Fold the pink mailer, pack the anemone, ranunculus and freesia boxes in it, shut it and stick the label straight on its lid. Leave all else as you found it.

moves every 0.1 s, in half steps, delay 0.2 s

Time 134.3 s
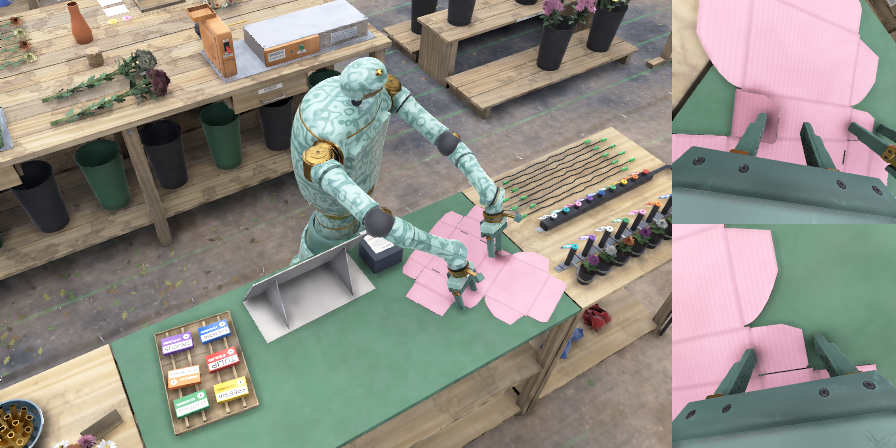C547 R608908542533593483445504417081e527819549 L637902584517590461437479425048e598846671

R505502507 L505526507
R508500510
R508490510 L502522506503500501500
R506476506503498497500
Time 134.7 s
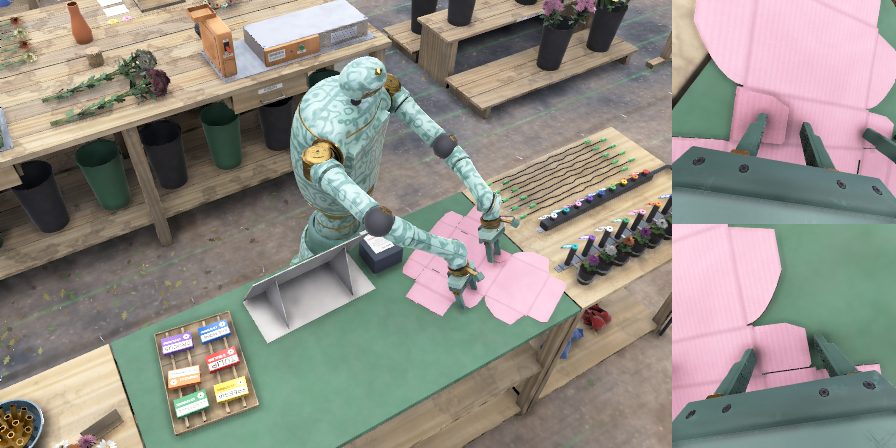C547 R608908543534593483445505417081e527820550 L637905584520591463438482424047e596847670

R506460506507496495500
R511450513511496494500
R520444527513496493500
R526446537512496492481
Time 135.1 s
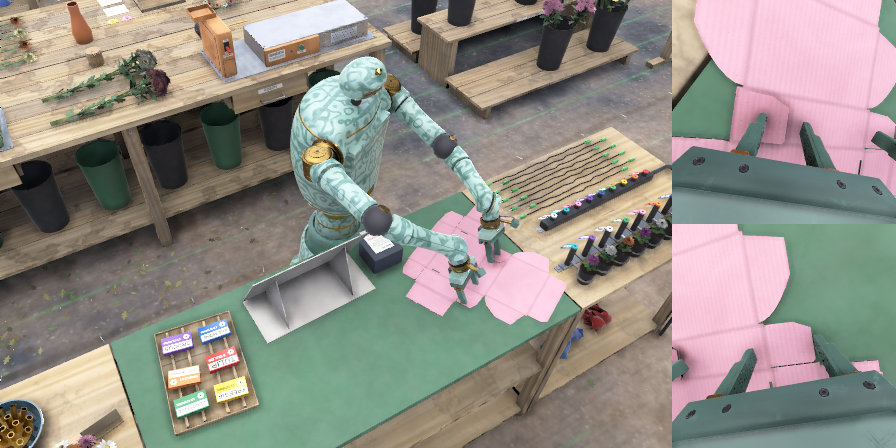C547 R609900545537592488447511416080e525816548 L637905584520591463437483424047e596847669

R536458547512494492500
R541476556512494492479
R540510554511494494500
R533538546
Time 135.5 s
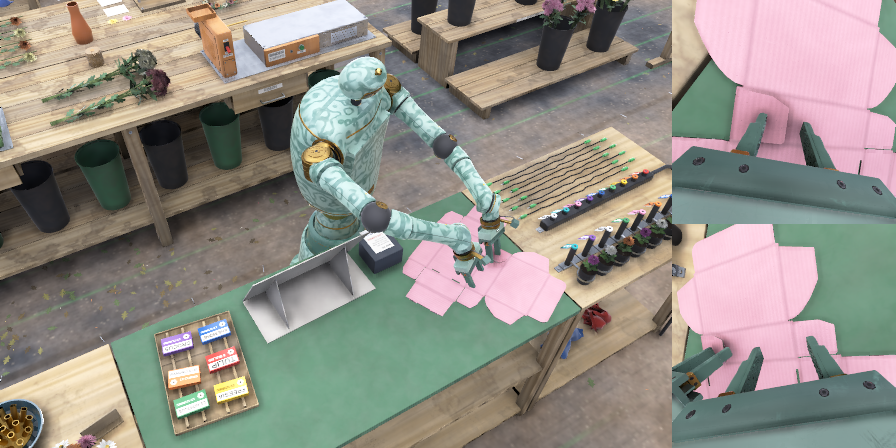C547 R616891555543590497451521415048e526813548 L637905584520591463437483424047e596847669

R521558522500500500500
R509562507494502502500
R501558496493504505500
R497540492493504505500 L504516505
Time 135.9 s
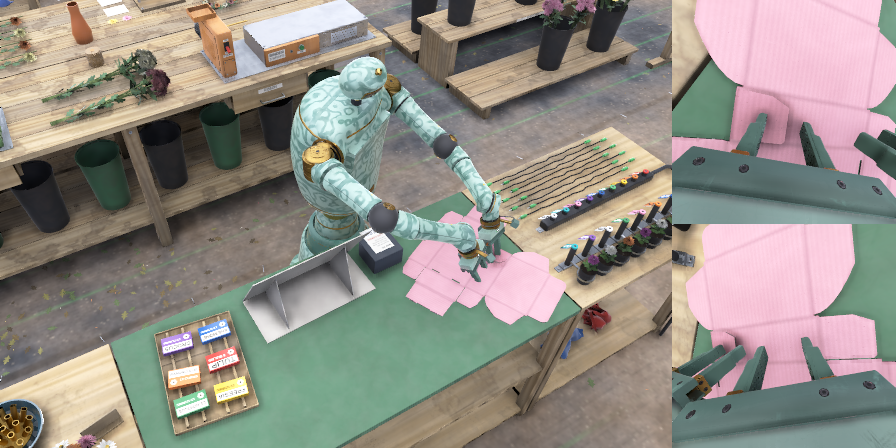C547 R620901561543590499452522415048e532820553 L637905584520591463437483424047e596847669

R499498490498502505500 L506496504502500506500
R497460492500500506506 L505470507503498508507
R477436502501502510500 L488440519505498509500e530480525
R447432512503502514508 L468428541510498509512
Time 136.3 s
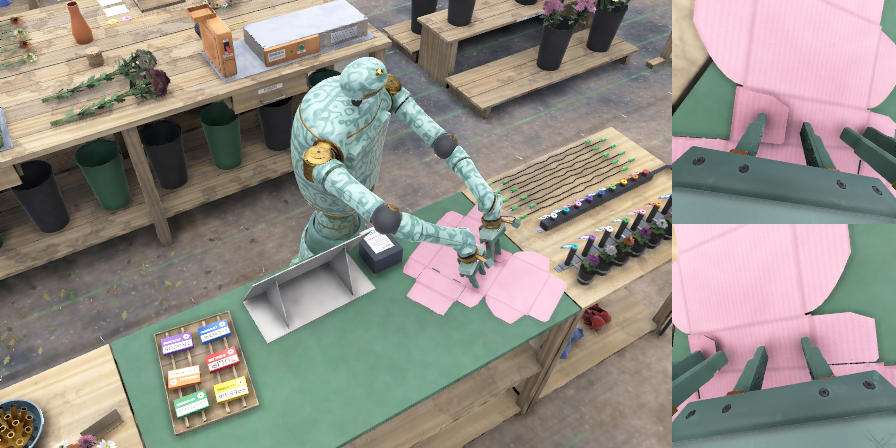C547 R620902559540592496450518415054e533820554 L638903584518592465438483423050e597845669

R422450519503502516500 L453448565516498509500
R406476523502502518505 L445472579516498509505
R397498522502502518500 L445494590516500509500
R396508518504502518505e453472474 L451506594514500510505
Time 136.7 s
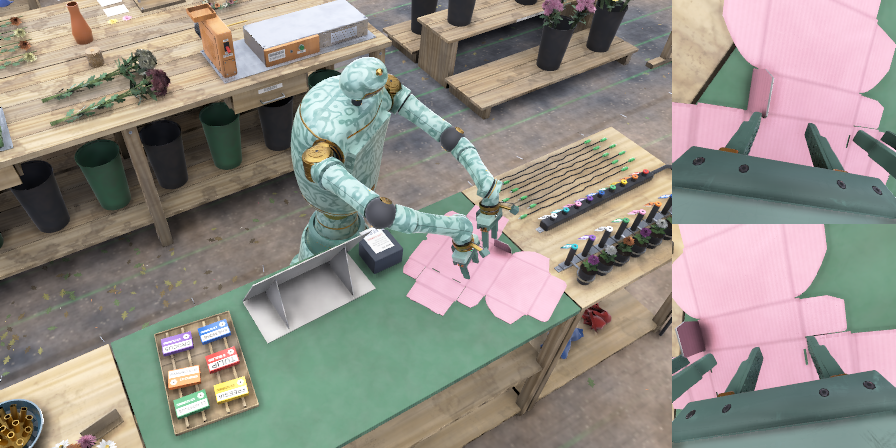C547 R606892562530595497447514416067e525809548 L629892596513595473441486421067e605845681

R393514515506502517500e450484473 L452512598514500510500
R393516515505500515508e442502469 L452516598514500510508
R393516515503500516500e441510470 L452516598513500508500
R397518513503500516500e442514474 L452516593513498508500
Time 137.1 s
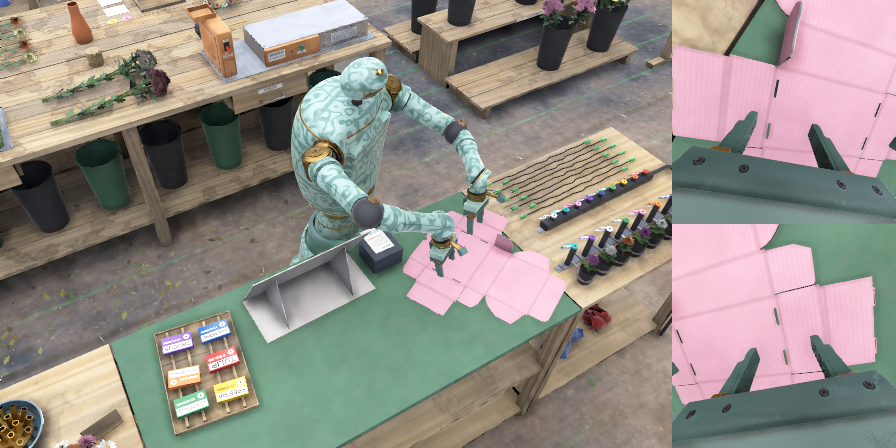C547 R584894566520598499445510417080e514805542 L619894616508598482442490420080e610849697

R407530514503502514500e450526478 L456528586513500508500
R422544515502502512500 L462542573511500507500
R452550513 L474550545506500506500
R482546509 L486546520
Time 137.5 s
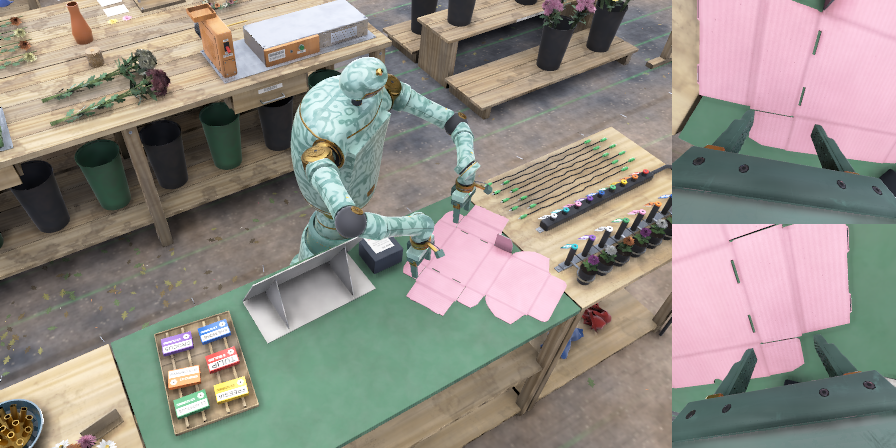C547 R565900568510599501443507418080e504810538 L611900633503599490442493419080e611852711

R496540506 L493540505
R499532504e504526501 L496532499
R499518503 L498518501
hold
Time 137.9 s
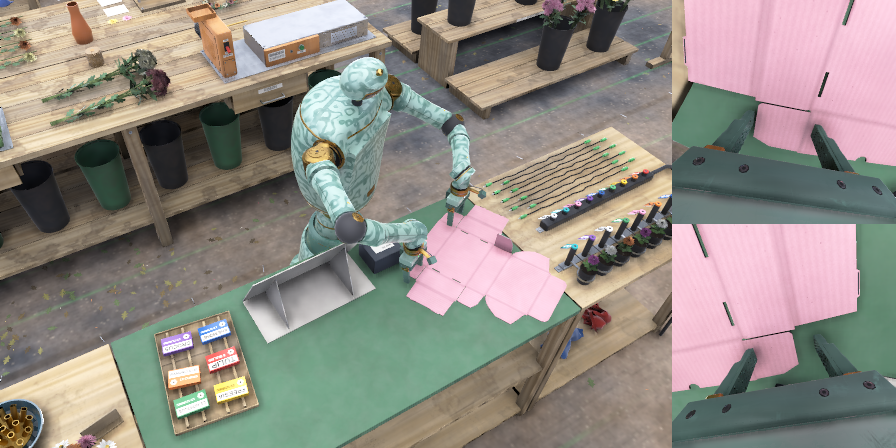C547 R563908570509600501443506418080e505815538 L609908635502600491443494418080e609856713

hold
R507506513 L495508498
R512506523 L494508494
R518506532 L490508491
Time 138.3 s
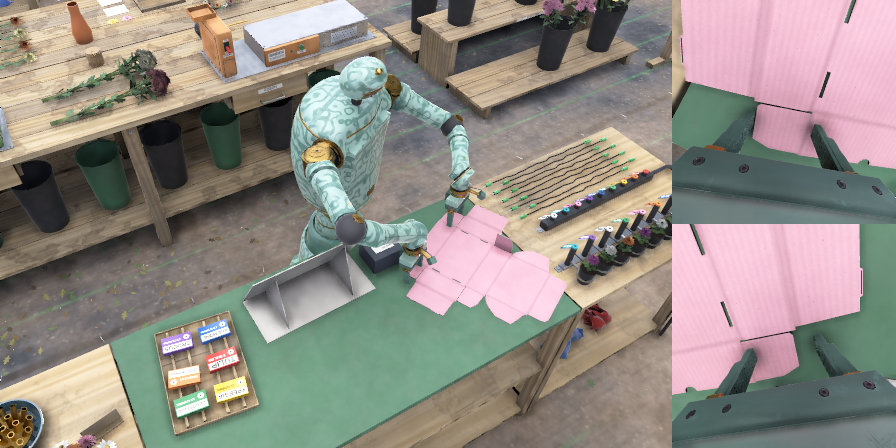C547 R563909570509600499443504418082e506815538 L609908635503600492442495418080e609855712

R518504532 L488506489
R512504521 L488506489
L488504491495502504500
L491494493
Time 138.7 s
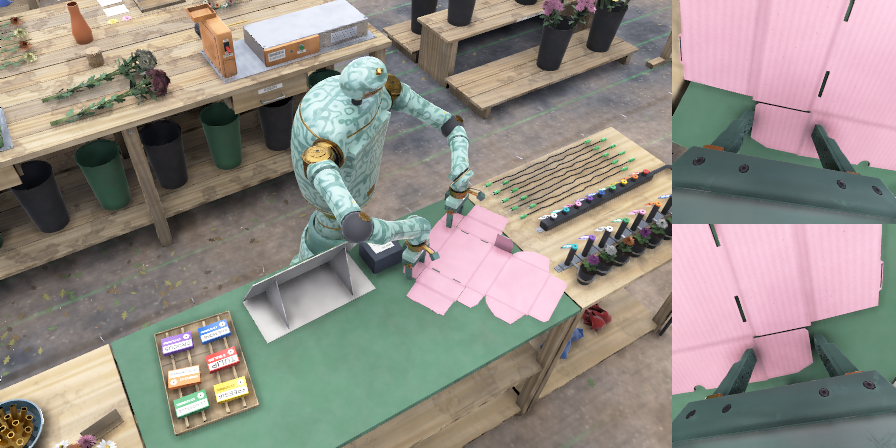C547 R566909575508600499443504418081e511816540 L608908635504600493443496418082e609855711

L494480494493500505500
R502504506 L490458489490500508500
L484444480486502509500
L475438466484502510500
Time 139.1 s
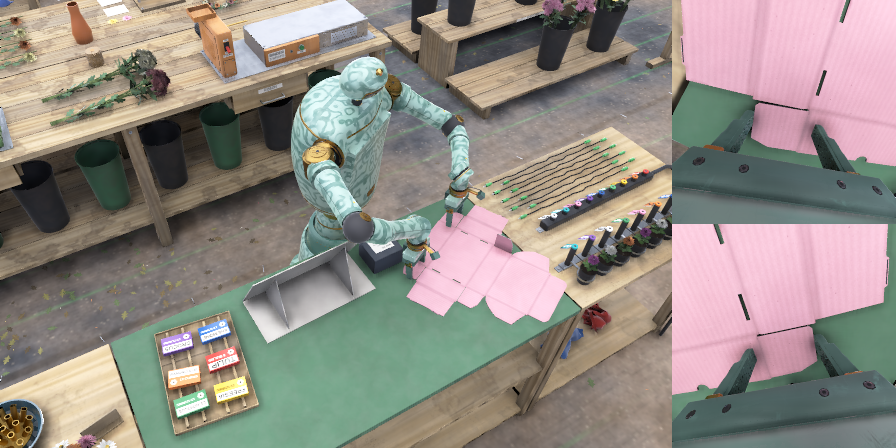C547 R566909575508600499443504418082e511816540 L608905634502600491442493419082e610854711

L465438455483502512478
L455454439482502515500
L446482430480502516476
L449528435485500512500
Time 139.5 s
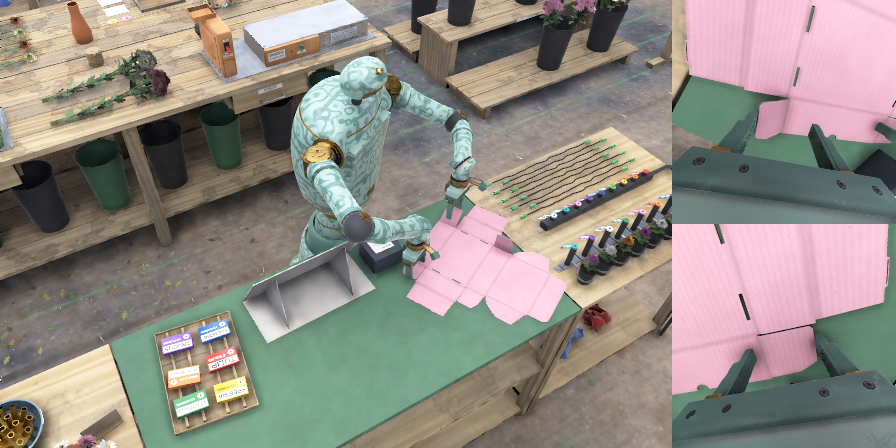C547 R566909575508600499443504418082e510816540 L603891627496598482442483420062e612848708

L462564452
L483586481501500502500
L496576495502500499500e473548495
L501556504504500494500
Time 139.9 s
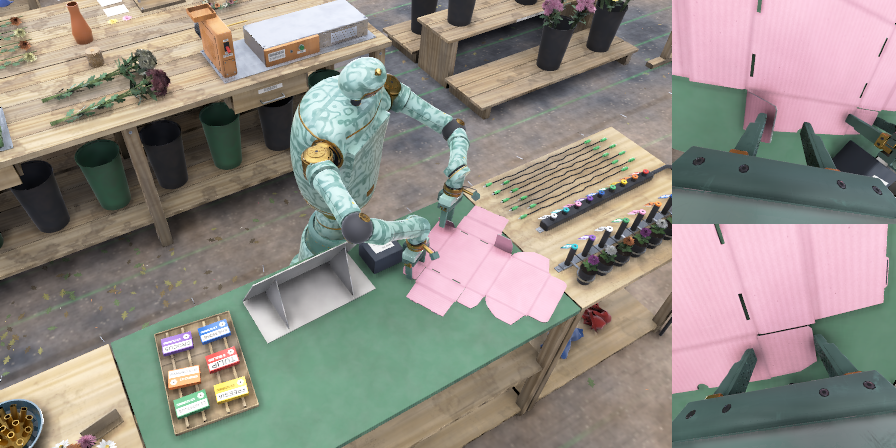C547 R566909575508600499443504418082e511816540 L595899617491597478443477421048e607855700

L503544508504500494500
L504524505
hold
hold
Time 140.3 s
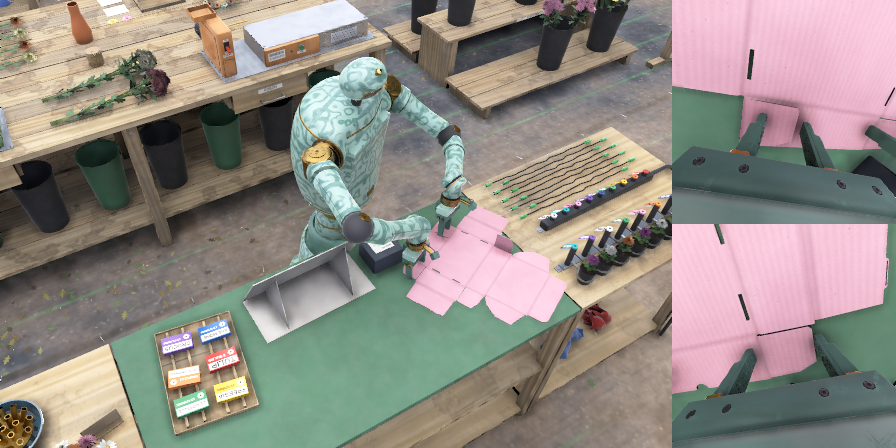C547 R566909575509600499443504418081e511816540 L595906617495598480442481421047e605859700

R505504507504502499500
R508500510
R508490512506500498500
R508476512507500495500
